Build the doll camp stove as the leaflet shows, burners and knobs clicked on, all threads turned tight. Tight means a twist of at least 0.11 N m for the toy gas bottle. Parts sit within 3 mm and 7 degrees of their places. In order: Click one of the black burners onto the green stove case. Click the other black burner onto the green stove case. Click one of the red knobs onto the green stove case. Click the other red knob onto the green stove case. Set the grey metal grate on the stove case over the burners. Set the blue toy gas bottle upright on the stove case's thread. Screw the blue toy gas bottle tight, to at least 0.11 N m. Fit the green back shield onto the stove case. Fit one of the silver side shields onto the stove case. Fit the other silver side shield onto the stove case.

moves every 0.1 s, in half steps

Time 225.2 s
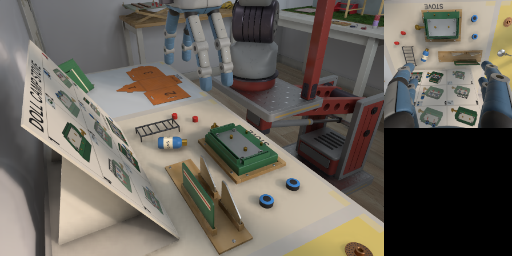C531 R500536364500600499543499410126t518426647i518574647m482574647r482426647e537438444

hold
B500495502
B500483508
B500467517
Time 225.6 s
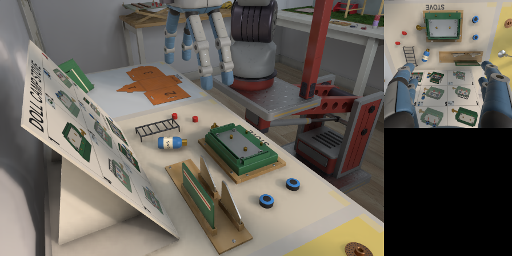C531 R501536366500600499544499410126t518426647i518574647m482574647r482426647e536438446

B499454524
B498445528
B497443529
B496447527
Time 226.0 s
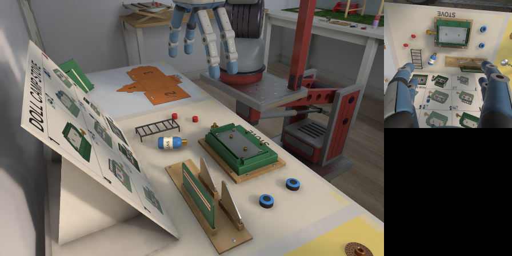C531 R504536378500600499551499414126t518426647i518574647m482574647r482426647e533438459

B496457522
B497472515
B499488506
hold
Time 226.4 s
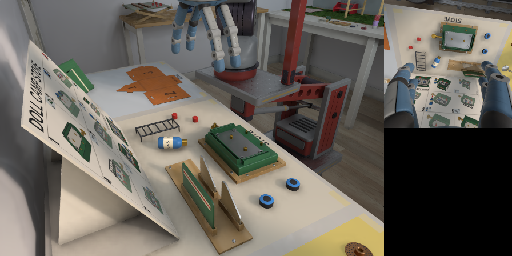C531 R505536383500600499554499416126t518426647i518574647m482574647r482426647e530438468

hold
hold
hold
hold
R506512490500514500500t500502500i500499500m500499500r500501500
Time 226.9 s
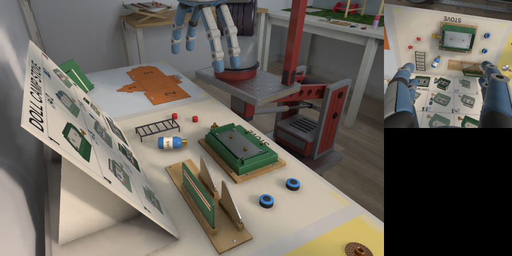C531 R505536383500600499554499416126t518426647i518574647m482574647r482426647e530438467

R514526479500530500500t500505500i500495500m500495500r500505500
R522542468500544500500t500508500i500492500m500492500r500508500
R526548464500554500500t500510500i500490500m500490500r500510500
R530554458500562500500t500510500i500490500m500490500r500510500
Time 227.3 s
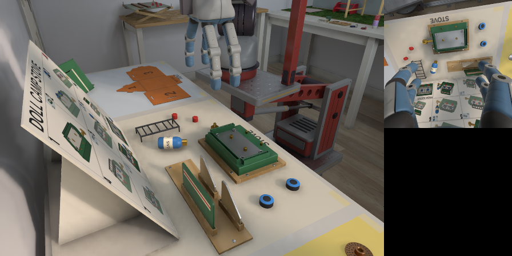C531 R509543377500600500527500404115t518434647i518565647m482565647r482434647e530441460

R532556457500566500500t500508500i500489500m500489500r500511500
R531558455500568500500t500506500i500489500m500489500r500511500
R533560454500568500500t500505500i500489500m500489500r500511500
R533560454498566501500t500506500i500489500m500489500r500511500
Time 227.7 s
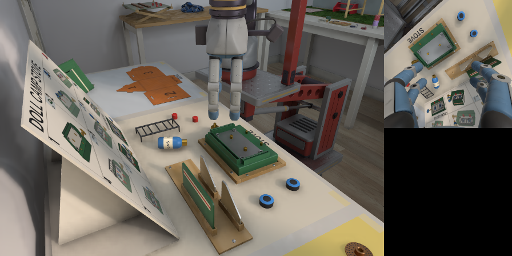C531 R515555368500600500479500402093t518444647i518552647m482552647r482448647e531447449

R533558454498566501500t500507500i500489500m500489500r500511500
R531558455500568500500t500508500i500489500m500489500r500511500
R533558454500568500500t500508500i500489500m500489500r500511500
R532558457498568501500t500508500i500489500m500489500r500511500
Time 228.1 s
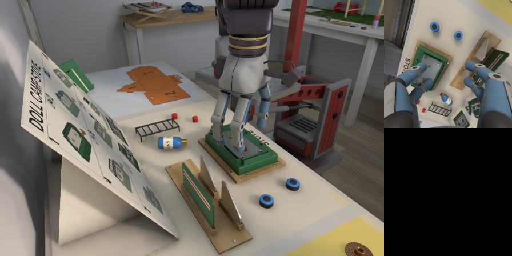C531 R522568358500600501436500423071t518453647i518540647m482540647r482460647e532454437

R532558457498566501500t500508500i500488500m500488500r500512500
R530556458498562501500t500508500i500489500m500489500r500511500
R527550461500556500500t500509500i500494500m500494500r500506500
R520538469500546500500t500510500i500496500m500496500r500504500
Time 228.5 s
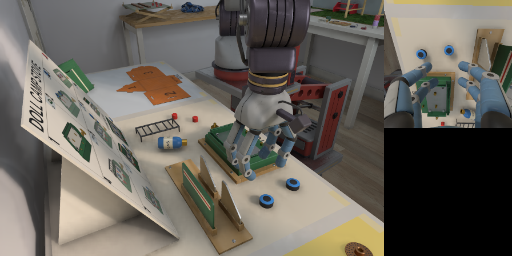C531 R529579349500600501409500458049t518463647i518528647m482528647r482472647e535463426

R515530477498534501500t500511500
R510514488497518499500t500506498i500489497m500489497r500511497
Rt500521493i500468487m500468487r500532487
R500500500500502500500t500502500i500501500m500501500r500499500
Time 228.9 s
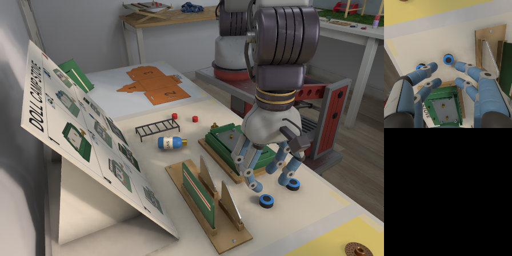C531 R531583346500600500404500474024t518476645i518516644m482516644r482484644e536466423

R500500500
R500500500
hold
hold
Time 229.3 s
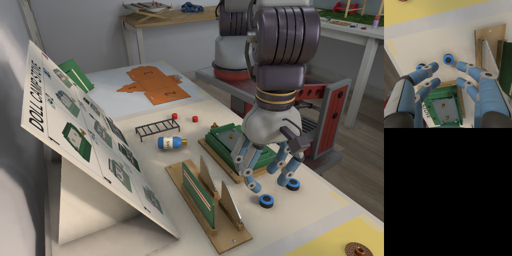C531 R531583346500600500403500474034t518475647i518524647m482524647r482476647e536466423

R499520498
R499540498t500502500i500498500m500498500r500502500
R498546496t500505500i500495500m500495500r500505500
R499536498499498498500t500509500i500491500m500491500r500509500
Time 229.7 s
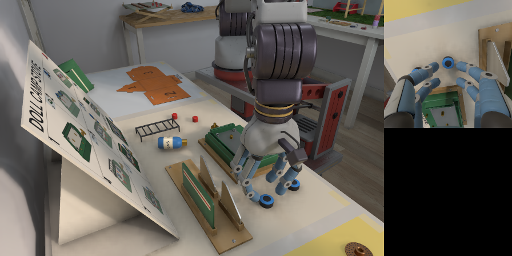C531 R531588346500600500403500474033t518475647i518524647m482524647r482476647e536469420

R499520498t500502500i500499500m500499500r500504500
Rt500504499i500493498m500493498r500507498
Rt500505498i500492497m500493497r500506497
Rt500506498i500491498m500492498r500507498
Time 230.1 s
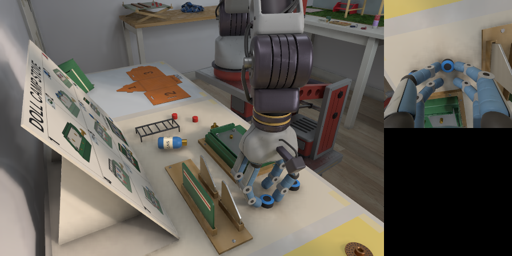C531 R530592346501600500404501473022t518481646i518519646m482516645r482484645e535470419

Ri500493498
Rr500502500
hold
R500490500
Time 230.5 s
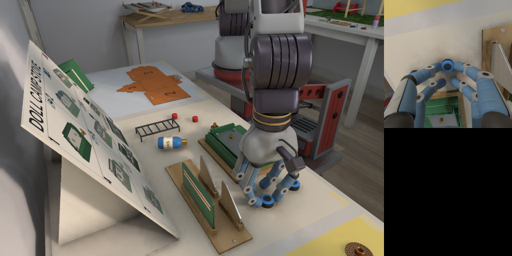C531 R530592346501600500404501473022t518481646i518519646m482512644r482488644e535470419

R499476503500506500500
R499460516500528500500
R500452531501554502500
R503450550501576502500
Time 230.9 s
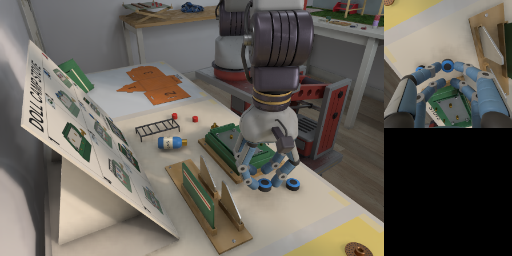C531 R530583350500600500400500499022t518481646i518519646m482512644r482488644e536465424

R503458563501588502500
R503470575500592500500
R502484582500592500500
R504496586500592500500
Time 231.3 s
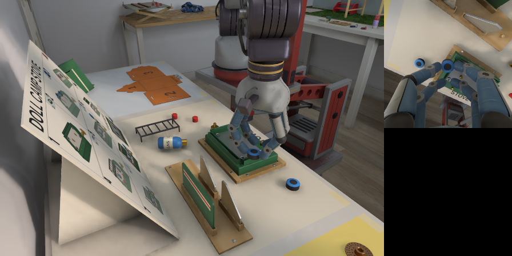C531 R531578366500600499421501561022t518481646i518519646m482512644r482488644e536455436

R504504581501588502500
R503514559501572502500
R501522533500550500500
R500518513502526499500
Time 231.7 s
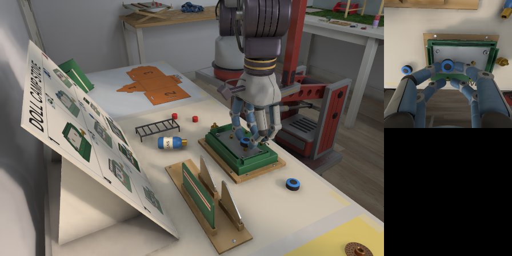C531 R531581377500600499456501590022t518481646i518519646m482512644r482488644e536450442

hold
hold
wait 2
R499502498
R500506496
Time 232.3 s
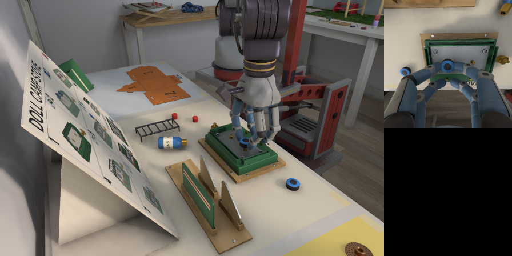C531 R531582377500600500457500590022t518481646i518519646m482512644r482488644e536451441

R501510497
R502510499
R500508500
R500508500
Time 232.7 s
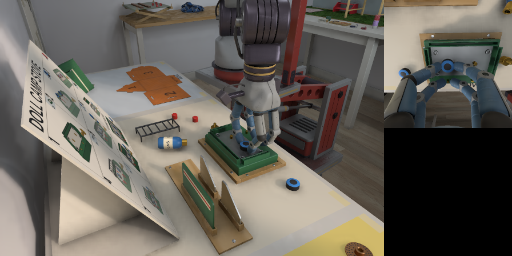C531 R532584377500600500457500590022t518481646i518519646m482512644r482488644e536451440

hold
R500502500
hold
hold
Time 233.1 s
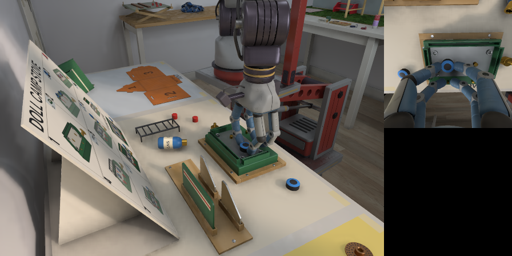C531 R531584377500600500457500590022t518481646i518519646m482512644r482488644e536452440

R500502500t500503499i500496499
Rt501500500i500499500
R500502500t500499500i500501500m500501500r500499500
Rt500499500
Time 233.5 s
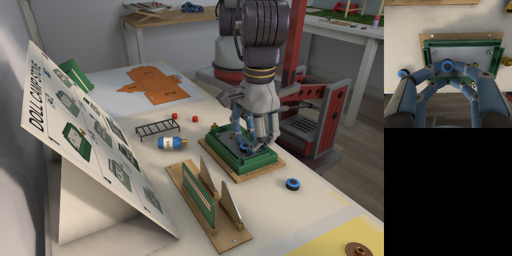C531 R531585377500600500457500590024t519480646i518519647m482512644r482488644e536452440

Rt499499500i500501500m500502500r500498500
Rt500499500i500501500m500502500r500498500
R500494500t500497500i500503500m500503500r500497500
R500486500t500498500
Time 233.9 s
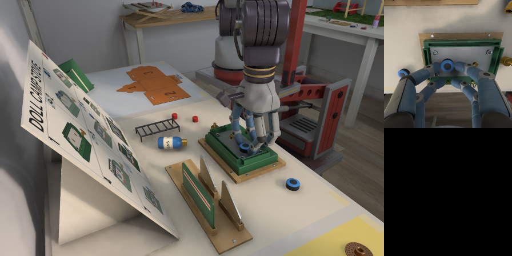C531 R531584377500600500457500590028t518478647i518521647m482514644r482486644e536452440

R500482500i500502500m500506501r500494501
R499482498t500502500i500498500m500503502r500497502
R499488498t500505500i500495500m500500502r500500502
R500494500
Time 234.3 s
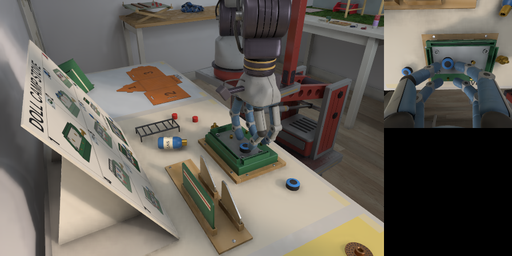C531 R531581376500600500457500590024t518480647i518520647m482517646r482482646e536450442

Rt500505500i500495500m500496501r500504501
R500502500t500505500i500495500m500496500r500505500
Rt500505500i500495500m500495500r500505500
Rt500505500i500495500m500495500r500506500
